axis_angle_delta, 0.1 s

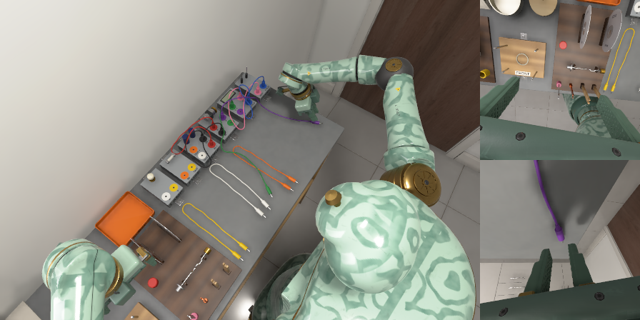R 446 -450 57, -45 -26 -85, 51 -86 -1, 24. L 416 329 314, 0 0 -100, 0 -100 0, 110. Base. Camera 215 219 974, 30 -34 -89, -74 -67 0

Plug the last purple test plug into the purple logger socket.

right position: -0.4 -0.6 -2.0; rotation: -0.54 0.84 -0.07 8.0
left position: 0.0 0.0 0.0
